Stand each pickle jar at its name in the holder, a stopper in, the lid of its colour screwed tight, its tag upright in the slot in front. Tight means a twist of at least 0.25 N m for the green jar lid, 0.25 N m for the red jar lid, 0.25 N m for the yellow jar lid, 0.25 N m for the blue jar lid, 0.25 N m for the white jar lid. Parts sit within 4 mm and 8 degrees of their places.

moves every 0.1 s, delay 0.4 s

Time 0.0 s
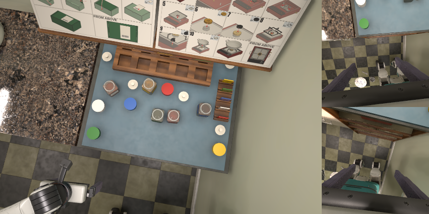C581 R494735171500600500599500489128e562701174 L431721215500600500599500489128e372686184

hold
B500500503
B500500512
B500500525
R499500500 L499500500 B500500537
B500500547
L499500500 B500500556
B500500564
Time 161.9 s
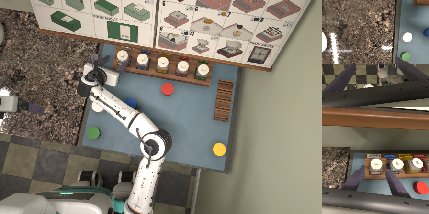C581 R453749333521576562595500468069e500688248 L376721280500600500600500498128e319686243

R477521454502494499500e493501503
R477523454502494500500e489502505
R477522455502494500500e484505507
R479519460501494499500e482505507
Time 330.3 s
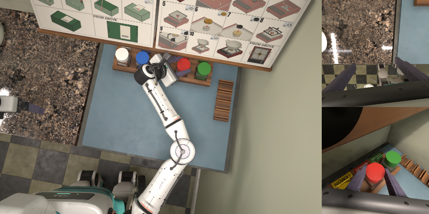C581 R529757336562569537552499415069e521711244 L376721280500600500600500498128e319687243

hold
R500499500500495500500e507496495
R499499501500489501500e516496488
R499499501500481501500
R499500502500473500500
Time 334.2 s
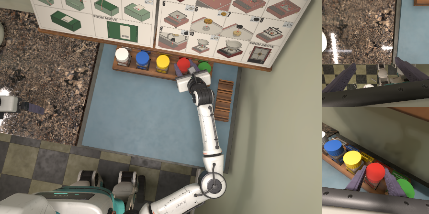C581 R527757337489569571599500516057e546713215 L375721280500600500600500498128e319687243

R503503498499535501500
R503503498499535501500
R502503498499533501500e465495537
R501502497500530500500
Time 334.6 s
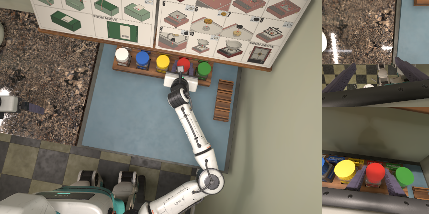C581 R528757337524569568595500468057e541712224 L376721280500600500600500498128e319687243

R501502498500523500500
R500502498499515501500
R500502498500507501500
hold
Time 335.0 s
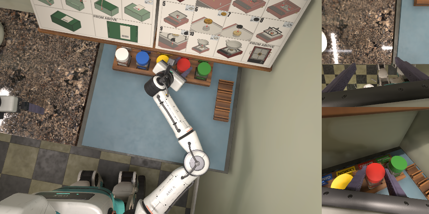C581 R529757337554569548567500426057e527710239 L376721280500600500600500498128e319686243

hold
hold
R499502500499501500515
R500502500499501500512
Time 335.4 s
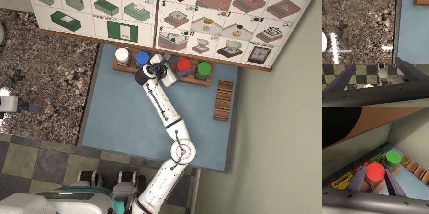C581 R529757336562569538552501415057e521711243 L376721280500600500600500498128e319686243

R500502499499500501500
hold
R500501500
hold
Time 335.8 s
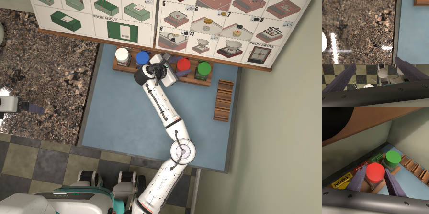C581 R529757336562569538552500414057e521711244 L375721280500600500600500498128e319686243

hold
R500500500500496500500
R500499500500490500500
R500499501500481500500
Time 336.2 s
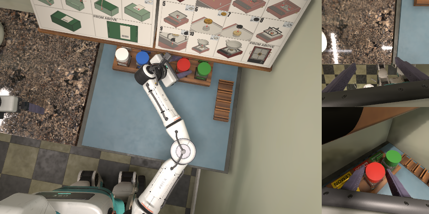C581 R529758336561570537552500414069e521711244 L375721280500600500600500498128e319686243

R499499502500473500500
R498500502500468500500e535500465
R498501501500466500500
R497500501500465501500
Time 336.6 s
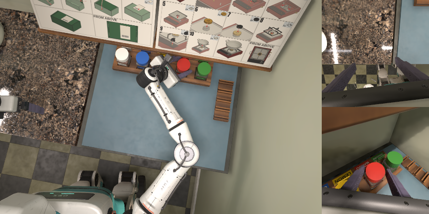C581 R529757336555569547565500424069e527711239 L375721280500600500600500498128e319686243

R497500501499465501500
R497500501500467500500
R498501500500468500500
R498500500500469500500
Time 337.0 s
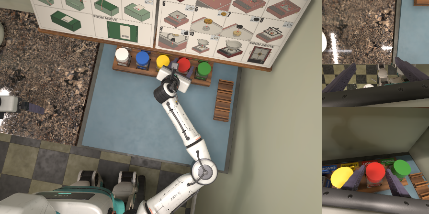C581 R528758337525570567594500465069e542712223 L376721280500600500600500498128e319687243

R499499500500469500500
R498500500500469500500
R496500500500469500500
R496500499501473500500
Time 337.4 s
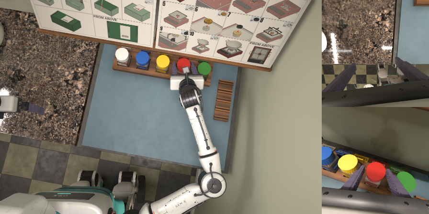C581 R527757337490570571599500513069e546715215 L376721280500600500600500498128e319687243

R497500499501481500500
R499500499500489499500
hold
hold
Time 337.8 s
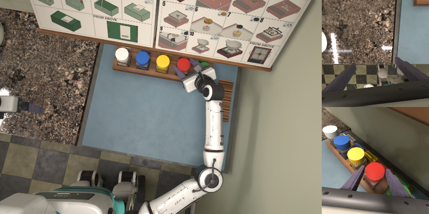C581 R526757337460569560584501555069e542718222 L376721280500600500600500498128e319687243

hold
hold
R500500500500500500460
R500500500500500500460
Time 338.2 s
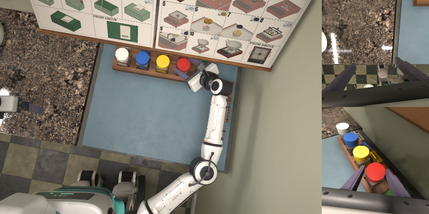C581 R526757337455570556578500563069e539718226 L376721280500600500600500498128e319687243

R500500500500500500460
hold
R499500500500500500460
R499500500500500500490
R500500501500503500490
R500501501501507500490e508497489 Le500500500
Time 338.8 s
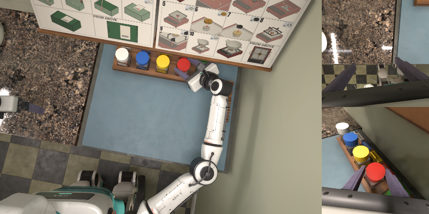C581 R526757337455570556578500563057e540718226 L376721280500600500600500498128e319687243

R501502502501514500500
R502502502500523500500
R502502502500529500500
R502502501500530500500
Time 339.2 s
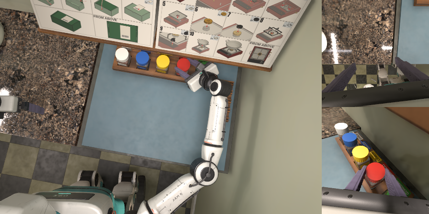C581 R526757337460570560583500556057e541717224 L376721280500600500600500498128e319687243

R502502501500529501500
R502503501500530501500
R502503500500531501500
R502503500500532501500
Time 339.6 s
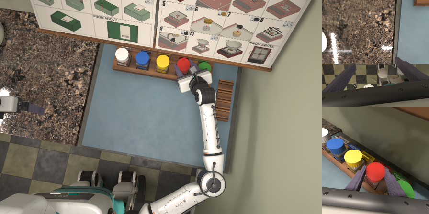C581 R527757337485570570598499521057e546714216 L375721280500600500600500498128e319687243

R502503500500534501500
R502502500500535501500
R502502499500535501500
R502502499500533501500
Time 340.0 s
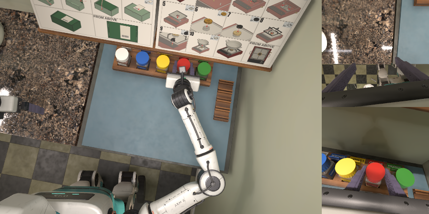C581 R528757337519569570597500474057e543712220 L376721280500600500600500498128e319687243

R502502499500530500500
R501502499500523500500
R501502499500515500500
hold
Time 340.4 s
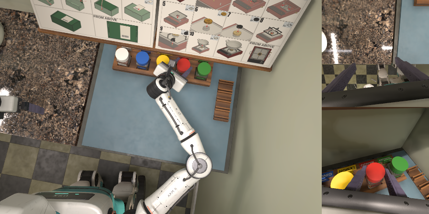C581 R529757337550569551571500430057e530711236 L376721280500600500600500498128e319686243

R500502500500502500500
hold
hold
R500502500500500501514
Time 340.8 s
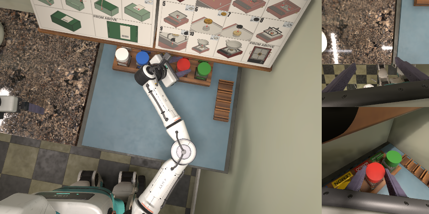C581 R529757336562569538552500415057e521711244 L375721280500600500600500498128e319686243

R500502500500500501512
R500502500500500500500
hold
hold
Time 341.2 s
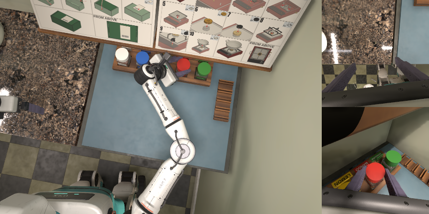C581 R529757336561570537552500414057e521711244 L376721280500600500600500498128e319687243

R500500500
R500499500500499500500
R500499500500496500500
R500499500500491500500
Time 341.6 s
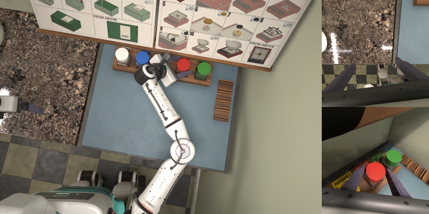C581 R529758336562569537552500414069e521712244 L376721280500600500600500498128e319687243

R500499501500482500500
R500499502500473500500
R499500502500468500500e536499464
R497501502500466501500
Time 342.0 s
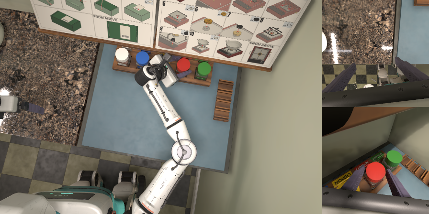C581 R529758336559569542558500418069e524712242 L375721280500600500600500498128e319687243

R497501501500465501500
R497501501500465500500
R497501500500466500500
R498500500500468500500
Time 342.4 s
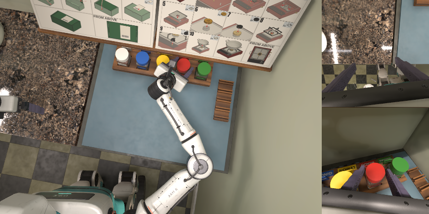C581 R528758337534569563588500452069e539712227 L376721280500600500600500498128e319687243

R498499500500469500500
R498500500500469500500
R498500500500469500500
R497500500500469500500
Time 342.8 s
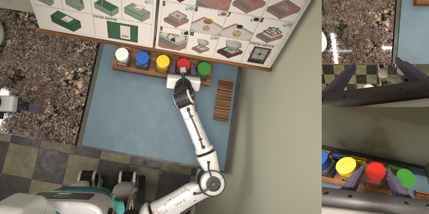C581 R527758337499569572600500502069e546715216 L376721280500600500600500498128e319687243

R496500499500473500500
R496500499501481500500
R498500499501489499500
hold
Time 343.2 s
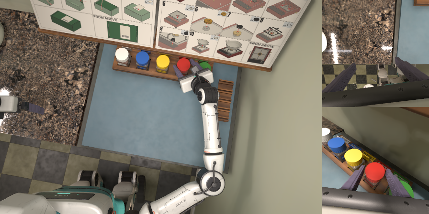C581 R527757337466569564589501546069e544718220 L376721280500600500600500498128e319687243

hold
hold
R500500500500500500460
R500500500500500500460
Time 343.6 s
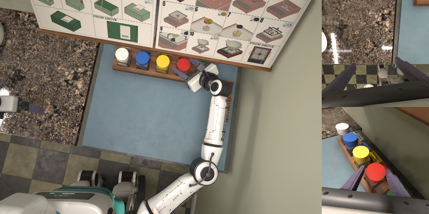C581 R526758337455569556578500563069e540719226 L376721280500600500600500498128e319687243

R500500500500500500460
hold
R500500500500500500460
R500500500500500500490
R500500500500503500490
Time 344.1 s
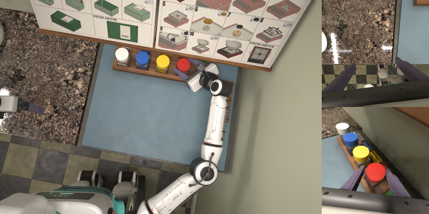C581 R525757337455569556578500563067e540719226 L376721280500600500600500498128e319687243

R500501501499507500490
R502501501499514500500e512494483
R503502501500523499500
R503502500500529499500
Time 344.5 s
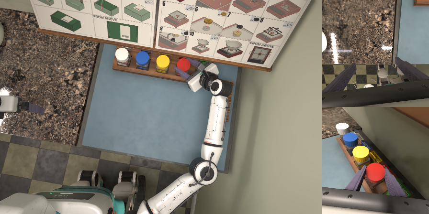C581 R526757337456569557579500561057e540719225 L376721280500600500600500498128e319687243

R503502500499530500500
R503502500499530501500
R502503500499530501500
R502502499499531501500e492501516
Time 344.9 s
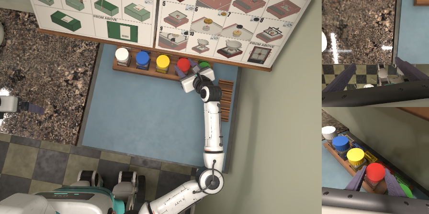C581 R526757337481569570596499527057e546716216 L375721280500600500600500498128e319687243

R502502499498533501500
R503502499499534501500
R503502499499535501500
R502502498499535501500
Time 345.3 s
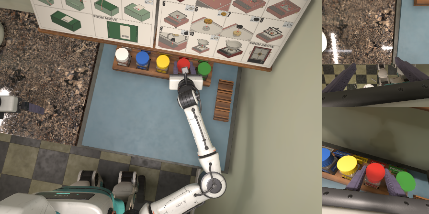C581 R527757337510569572599499487057e545714218 L376721280500600500600500498128e319686243

R502502498500533501500e466495536
R501502498500530501500
R501501498499523501500
R500501498499515501500
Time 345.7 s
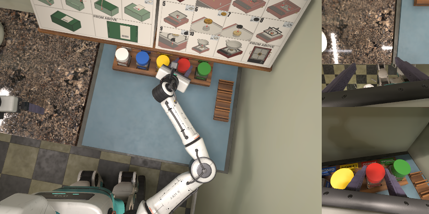C581 R529758337544569557579500439057e534713232 L376721280500600500600500498128e319686243

R499501499500507501500
R499501499
hold
hold
